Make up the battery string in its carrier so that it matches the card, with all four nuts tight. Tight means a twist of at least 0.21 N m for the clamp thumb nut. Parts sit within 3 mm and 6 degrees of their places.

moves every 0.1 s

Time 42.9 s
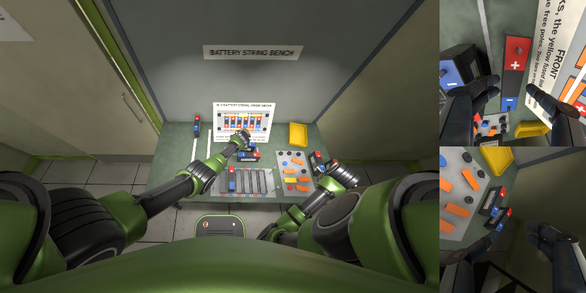C560 R640678315564556553543417536044t500469645i512530647m488530647e549659239 L545722383523596514512483598042t500530645i512471647m488471647e482636294 E500560

Li500505500m500505500
L499502498t500495500i500506500m500505500
Lt500495500i500501500m500501500
Lt500498500
Lt500489496i500509497m500509497
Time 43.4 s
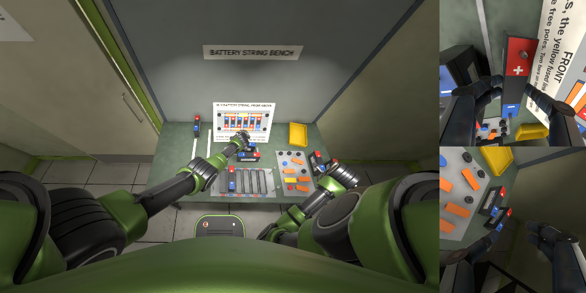C560 R640678315564556553543417536044t500469645i512530647m488530647e549659239 L545724382523596514512483598033t500525646i512475647m488475647e484635296 E500560

L498499499t500478491i500519494m500519494
L498497499t500470485i500526490m500526490
L498495499t500471486
L499490499
L499480500
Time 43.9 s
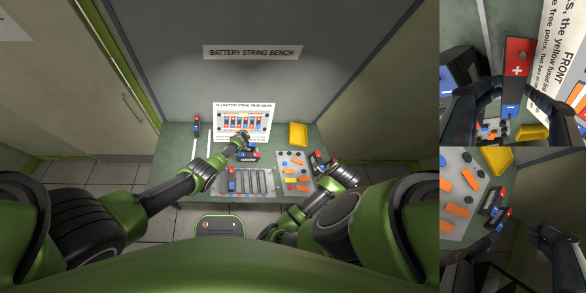C560 R640678315564556553543417536044t500469645i512530647m488530647e548659239 L545725382523596513512484598028t500522644i512477646m488477646e483635295 E500560

L500468500i500526490
L500461500
L499459497
L499469497
hold
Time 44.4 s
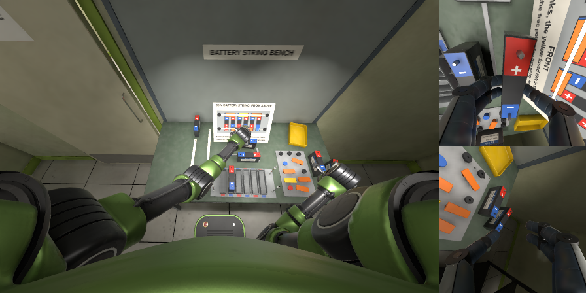C560 R640678315564556553543417536044t500469645i512530647m488530647e549659239 L545711382523596514512483598028t500522644i512477647m488477647e479641289 E500560

hold
hold
hold
R491495503499495501500 L490488497500499500500
R481492509498489503500 L478481493500498501500
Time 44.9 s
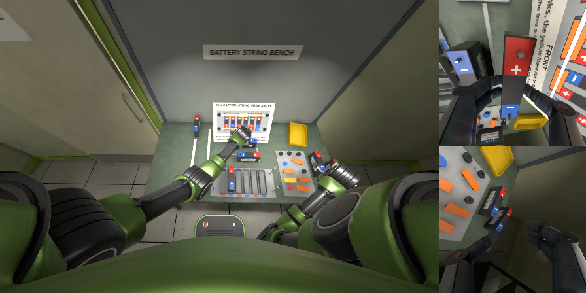C560 R639678315563557553543418537044t500469645i512530647m488530647e548659239 L544710381523596514512483598028t500522644i512477647m488477647e478641288 E500560

R464493519495480504500 L458474487499495502500
R448498525493471505500 L442471482498494503500
R435503526493464502500 L429469479497492504500
R429506522495459497500 L424470477497491505500
R425509515495455493500 L421475475496490505500
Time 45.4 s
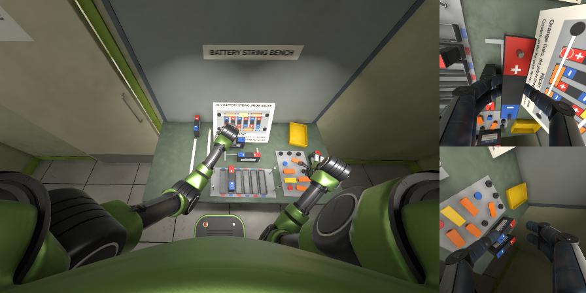C560 R616678326533564569524423560044t500469645i512530647m488530647e549658237 L520699375517598513503487599028t500522644i512477647m488477647e464652276 E500560

R425510508494452490500 L420482474496489505500t500473488i500527489m500526490
R430511499490450487500 L419487473496488505500
R438511493487449484500 L419489473496488505500
R448512488483449482500 L419490472495487505500
R458512487481450481500 L420490472495486504500
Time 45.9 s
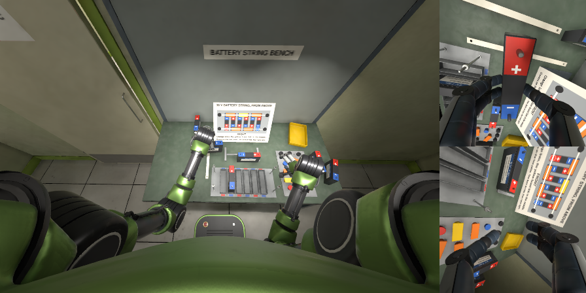C560 R586683328492574566458437565044t500469645i512530647m488530647e548657227 L484694364508599509486492599028t500522644i512477647m488477647e452657262 E500560

R469513489478452481500 L420491472495484504500
R477513492475453481500 L420490471495483504500
R485515498473454482500 L423492470495483504500
R491517505472455482500 L428493470495484504500
R495519515476456482500 L443497474496486503500
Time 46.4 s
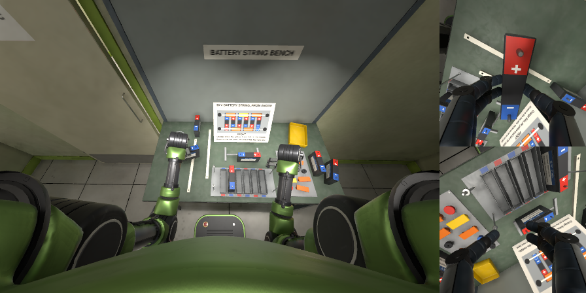C560 R576691325483596521407477530044t500469645i512530647m488530647e555659237 L449692352502600503462498592028t500522644i512477647m488477647e446659250 E500560

R497520522481459483500 L460499480497490502500
R498518521490466486500 L479500487498494502500
R499515517496475489500 L491498494
R499509509500486494500
R500504503
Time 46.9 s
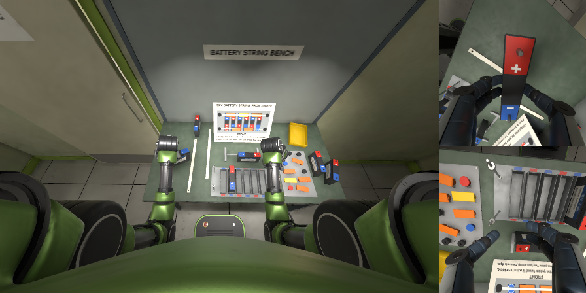C560 R575698333500600499401500484044t500469645i512530647m488530647e556659245 L438693346500600500453500588028t500522644i512477647m488477647e446659246 E500560

hold
hold
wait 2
L501496499
hold
L502495499
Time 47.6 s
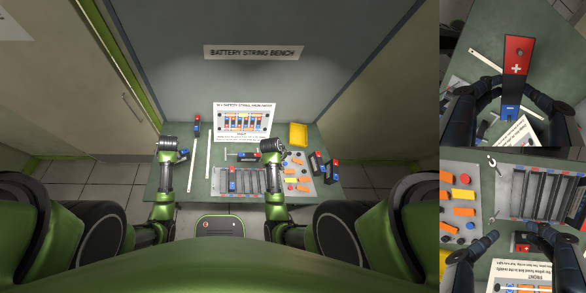C560 R575698333500600500401500483044t500469645i512530647m488530647e556659245 L438693346500600500453500588028t500522644i512477647m488477647e446659246 E500560

hold
hold
Lt500474489m500526489
hold
B501498500
